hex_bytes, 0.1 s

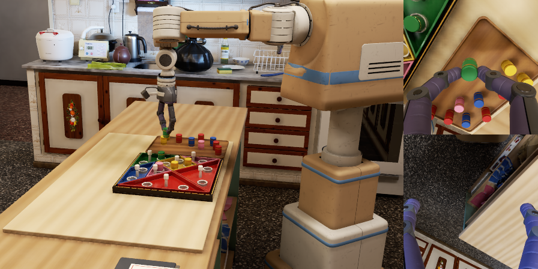R 364 258 1865, 0 100 0, -89 0 -46, 126, tips 0 -74 146, 0 74 147. L -108 490 1560, 0 100 1, -51 -1 86, 17, tips 0 15 146, 0 -18 147. Base. Camera 1430, 1 31 95, 100 -3 0

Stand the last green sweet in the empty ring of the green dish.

8028057FF80080080000080080080080080080092772B7FC800800800FCB800800800800800800800800800
